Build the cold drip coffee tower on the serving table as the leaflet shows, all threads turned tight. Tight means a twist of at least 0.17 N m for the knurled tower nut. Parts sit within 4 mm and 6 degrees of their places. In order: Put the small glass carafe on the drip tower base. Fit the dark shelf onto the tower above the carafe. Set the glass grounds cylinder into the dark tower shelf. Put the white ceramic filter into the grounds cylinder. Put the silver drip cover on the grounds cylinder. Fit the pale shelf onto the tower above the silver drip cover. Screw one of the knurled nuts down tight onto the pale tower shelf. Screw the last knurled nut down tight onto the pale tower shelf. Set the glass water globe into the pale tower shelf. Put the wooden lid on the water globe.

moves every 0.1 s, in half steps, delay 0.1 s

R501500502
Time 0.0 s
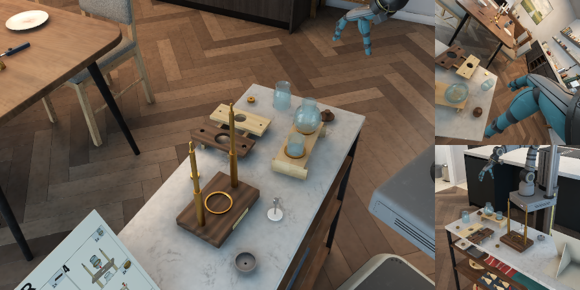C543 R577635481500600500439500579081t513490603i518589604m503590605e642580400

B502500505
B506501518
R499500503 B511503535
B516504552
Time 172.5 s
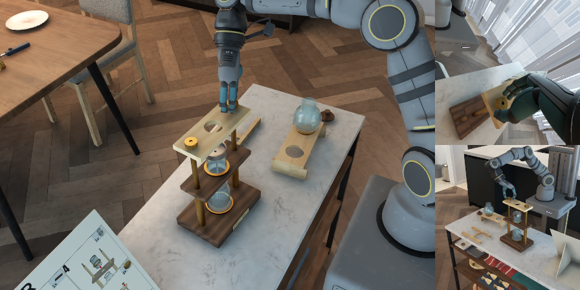C543 R500636427500600500487500401033t513517604i518562606m504562605e566586411

hold
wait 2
R500500500
Rt500504500i500494500m500495500
Rt500505500
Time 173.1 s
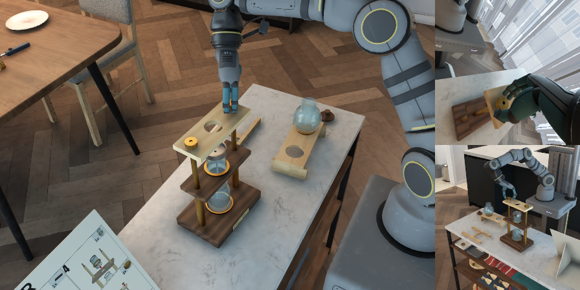C543 R500636428500600500490500400033t513517604i518562606m504562605e565587412

Ri500493500m500495500
Rt500504500i500495500m500495500
Rt500501500m500496500
Rt500503500i500497499m500500499
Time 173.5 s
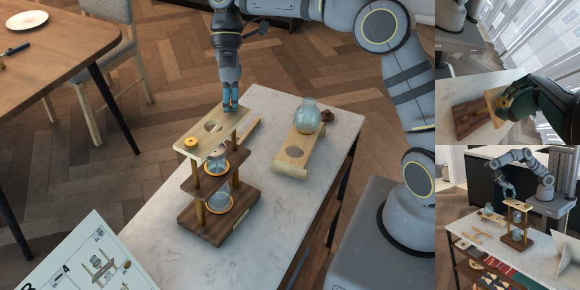C543 R500636428500600500490500400022t513521605i518555606m504555605e566587411

Rt500505498i500496498m500500499
Rt500504499i500497499m500501500
R500498500500508500500t500506499i499495499m500498500
R500498500500528500500
R500498500500558500500
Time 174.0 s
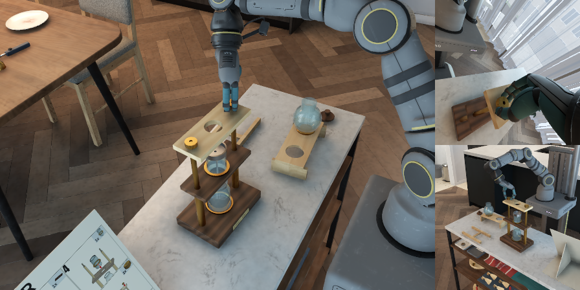C543 R500636427500600501486501401020t513522604i518554606m504554605e566586411

R498498500500594500500t501506499
R498498500500622500500t501505499i500496499
R500498500500638500500t502505499
R500498500498646500500
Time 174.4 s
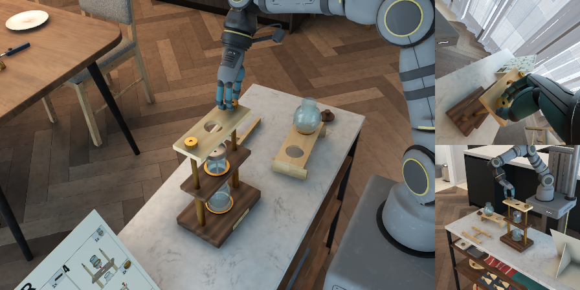C543 R500636427501600501436501423020t511521604i518553605m504553605e575577402

R500498500500648502500t503507499i500496499
R500498500500648502500t503508498
R500498500500648502500t504510498i500495499m500499500
R502498500500648502500t504510498i499494498
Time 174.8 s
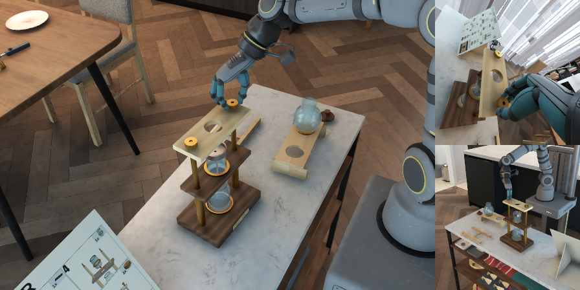C543 R500636428501600500400501492019t511522604i518553606m504553605e581568382

R500498500500644502500t504511498i499493498e510492395
R500496498500638502500i499492497m500498499e492500406
R498498498502632502500i500491497
R498496498502630502500t504509498i500490497e439518411
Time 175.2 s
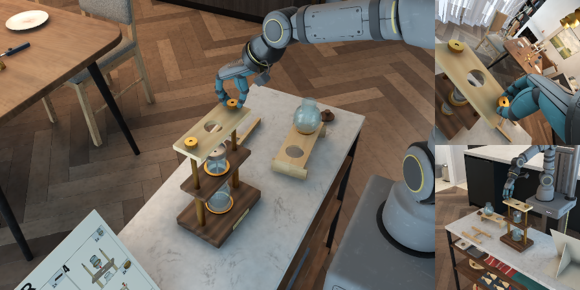C543 R501636428500600499422501563018t511524604i518555606m503554605e581568366

R498496500502634502500
R498498500502640500500
R498502500502646500500
R498502500502648498500
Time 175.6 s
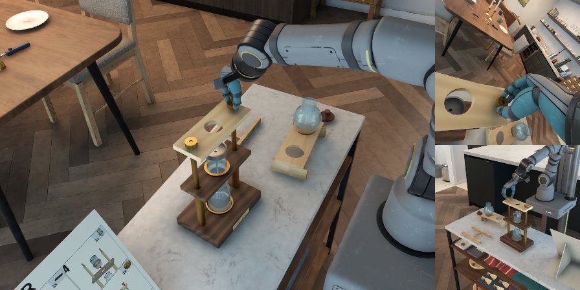C543 R501635428499600500484500599018t512524604i518554606m503553605e566574351

R498502500500650498500
R498502500500650498500t504508497i499491497
R498504500500648500500
R498504498500646500500e396582586
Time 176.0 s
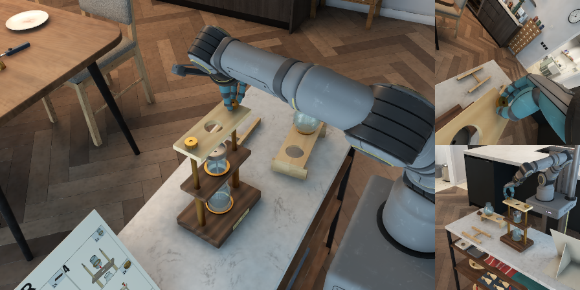C543 R501636428499600501560500580018t512523604i518553605m503553604e543590350

R498502498500612498500t505510498
R498502498498570498500
hold
hold
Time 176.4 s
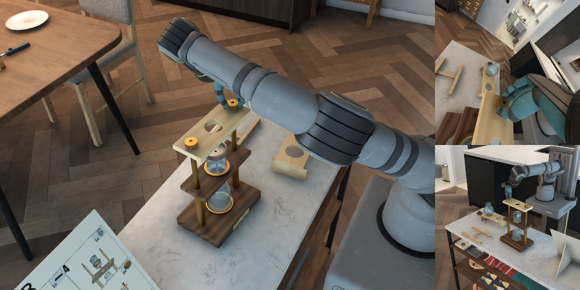C543 R501636428500600501590500543018t512523604i518554605m503553604e535596359

R498500500
hold
R500500502500500500500
hold
hold
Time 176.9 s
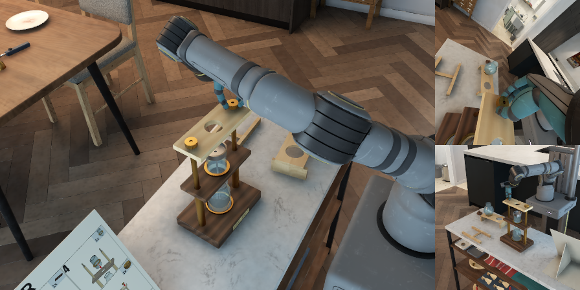C543 R501636428500600501591500540018t513523604i518553605m503552604e534597361

R498500502
Rt503507499i499494499
R498500500498496498500t501502500i500498500m500499500
R498498498498488498500t500499500i500501500m500501500
R498496498498474498500t500499500i500502500m500502500
R498494498498452500500t500498500i500502500m500503500
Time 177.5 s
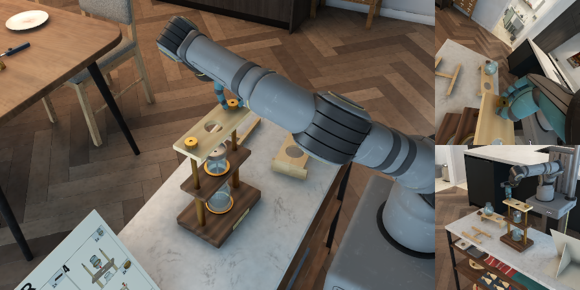C543 R501636428500600501591500542020t512522605i518555606m503553604e535597360

R498492498500418500500t500498500i500502500m500503500
R498490500500386500500t500495499i500506499m500507500
R498490500500364500500t500496500i500507499m500508501e610414441
R500492500500354498500i500505500e632404467
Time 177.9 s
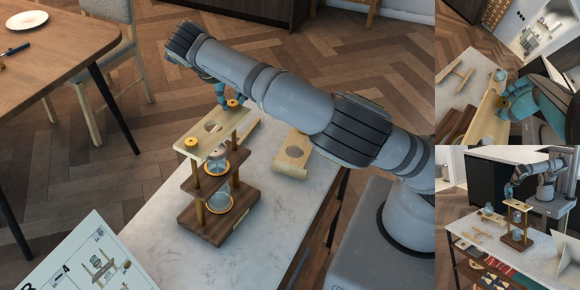C543 R500635428500600500571500570026t512520604i518558606m503557604e540592353

R500494500500352500500i500502500m500502500e646400503
R498498500502350500500
R498500500502350500500i500499500m500499500
R498504500502352500500
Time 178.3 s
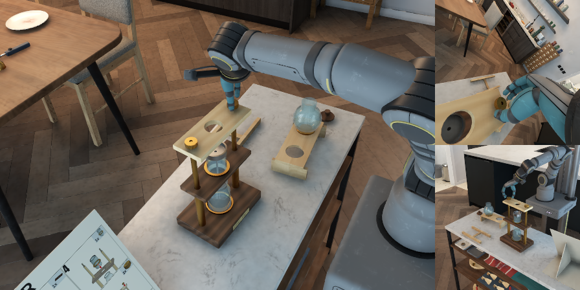C543 R500633428500600500490500600034t512516605i518562605m503562605e568573353

R498508500500360500500
R498512500500368498500
R498510500500372498500
R500504502502372500500
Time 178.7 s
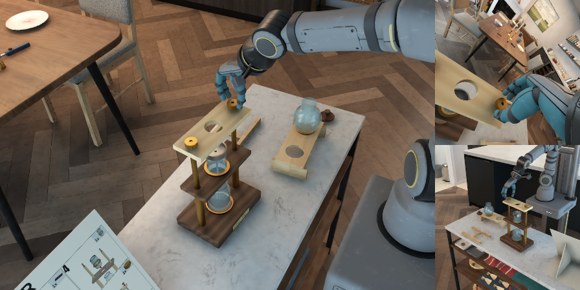C543 R500634427500600499425501566033t512516605i518562605m503562605e582568367

R501500504502368502500
R499498504502360502500
R498496502500354502500
R498498502500350502500
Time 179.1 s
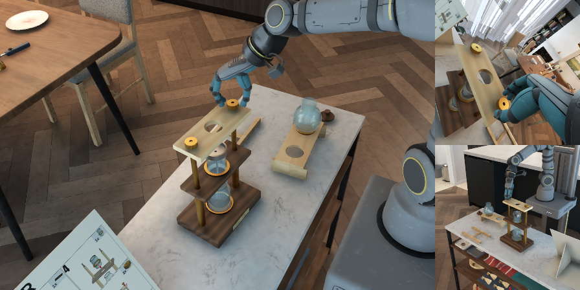C543 R500635427501600500401501511033t512516605i518562605m503562605e582568376

R500500502498350502500e467548640
R503502503498352502500
R503504503498352500500
R503508503500352500500
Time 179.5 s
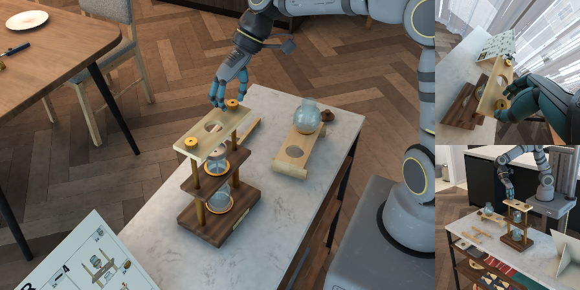C543 R500635427500600501423501436033t512516605i518562605m503562605e577574397

R502510502500372500500
R502508502500414500500
R502504502
hold
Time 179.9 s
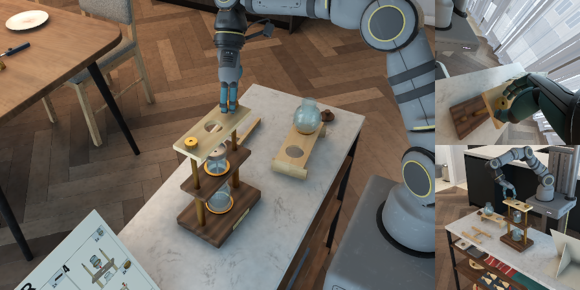C543 R500636427500600501484500401033t512516605i518562605m503562605e567585411

hold
hold
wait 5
Rt501505500i500495500m500495500
hold
